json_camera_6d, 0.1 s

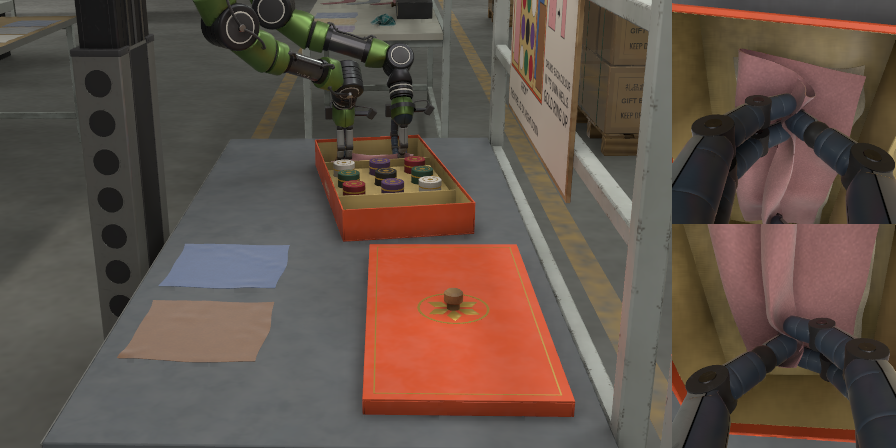R 18 -178 2354, 0 89 45, 13 44 -89, 0, tips 0 1 142, 12 8 147, -12 13 143. L 167 -186 2367, 0 89 45, 12 45 -89, 0, tips 0 9 145, 12 0 146, -12 0 147. Base. Camera 1480, -2 -94 -34
{"right": {"position": [0.018, -0.178, 2.354], "rotation": [0.992, -0.055, 0.113, 0.125, 0.444, -0.887], "gripper": 0.000, "thumb": [0.000, 0.001, 0.142], "index": [0.012, 0.008, 0.147], "middle": [-0.012, 0.013, 0.143]}, "left": {"position": [0.167, -0.186, 2.367], "rotation": [0.993, -0.051, 0.104, 0.116, 0.446, -0.887], "gripper": 0.000, "thumb": [0.000, 0.009, 0.145], "index": [0.012, 0.000, 0.146], "middle": [-0.012, 0.000, 0.147]}, "base": [0.000, 0.000, 0.000]}

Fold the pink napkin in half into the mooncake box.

{"right": {"position": [0.020, -0.172, 2.345], "rotation": [0.992, -0.057, 0.112, 0.125, 0.362, -0.924], "gripper": 0.000, "thumb": [0.000, 0.019, 0.130], "index": [0.012, -0.015, 0.136], "middle": [-0.012, 0.005, 0.140]}, "left": {"position": [0.169, -0.179, 2.356], "rotation": [0.993, -0.053, 0.103, 0.115, 0.364, -0.924], "gripper": 0.000, "thumb": [0.000, -0.016, 0.131], "index": [0.012, 0.019, 0.135], "middle": [-0.012, 0.019, 0.135]}, "base": [0.000, 0.000, 0.000]}
